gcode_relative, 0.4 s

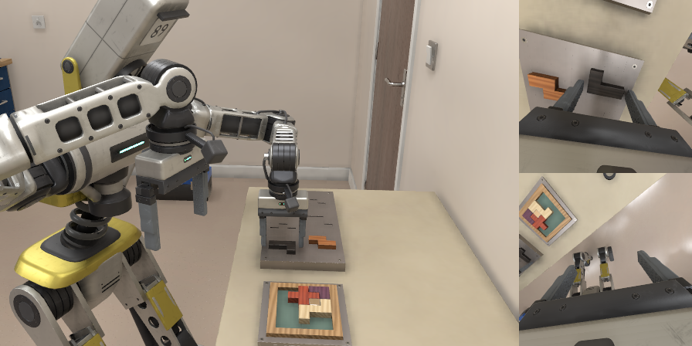R 370 -201 273, 0 0 -100, 0 -100 0, 110. L 364 197 39, 0 0 -100, -92 -40 0, 76. Base. Camera 779 -732 620, -42 83 -37, 89 46 0

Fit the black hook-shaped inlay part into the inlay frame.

T2 G91 G1 X0.0 Y0.0 Z0.0 A0.0 B0.0 C0.0 S52.7
